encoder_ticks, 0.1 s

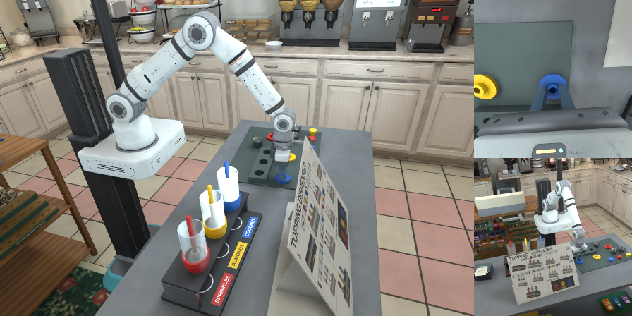R joints -6 48 96 1 36 -1, 627 63 38, 0 1 -100, 12 -99 -1, 25. Torso joints 546. Base. Camera 799 -819 690, -31 78 -54, 94 33 -6
1977,2590,3141,2055,2461,2036,25,546,0,0,2048

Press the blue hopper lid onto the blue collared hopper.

1986,2552,3150,2055,2489,2027,11,546,0,0,2048
